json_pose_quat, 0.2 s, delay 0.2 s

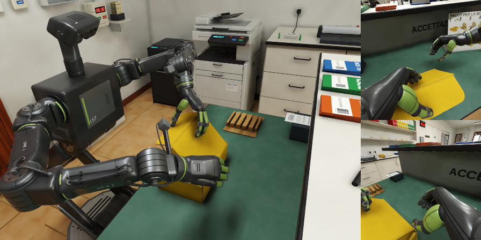R 607 -124 963, -12 64 -76, 94 33 13, 37, tips 15 20 125, 21 72 126, 4 71 125, -12 71 121, -27 74 109. L 474 5 988, -16 -49 -86, -99 6 16, 80, tips 15 0 125, 21 -94 125, 4 -94 125, -13 -95 121, -28 -95 107. Base. Camera 798 -637 1460, -40 75 -52, 89 44 -5
{"right": {"position": [0.607, -0.124, 0.963], "rotation": [0.244, -0.525, -0.777, -0.247], "gripper": 0.037, "thumb": [0.015, 0.020, 0.125], "index": [0.021, 0.072, 0.126], "middle": [0.004, 0.071, 0.125], "ring": [-0.012, 0.071, 0.121], "little": [-0.027, 0.074, 0.109]}, "left": {"position": [0.474, 0.005, 0.988], "rotation": [0.239, 0.676, -0.686, 0.122], "gripper": 0.080, "thumb": [0.015, 0.000, 0.125], "index": [0.021, -0.094, 0.125], "middle": [0.004, -0.094, 0.125], "ring": [-0.013, -0.095, 0.121], "little": [-0.028, -0.095, 0.107]}, "base": [0.000, 0.000, 0.000]}

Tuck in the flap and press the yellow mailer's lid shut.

{"right": {"position": [0.618, -0.116, 0.955], "rotation": [0.293, -0.577, -0.728, -0.227], "gripper": 0.023, "thumb": [0.015, 0.027, 0.125], "index": [0.021, 0.063, 0.126], "middle": [0.004, 0.064, 0.125], "ring": [-0.012, 0.064, 0.122], "little": [-0.027, 0.066, 0.109]}, "left": {"position": [0.473, 0.005, 0.988], "rotation": [0.238, 0.676, -0.686, 0.123], "gripper": 0.079, "thumb": [0.014, 0.000, 0.125], "index": [0.021, -0.095, 0.125], "ring": [-0.013, -0.096, 0.121]}}
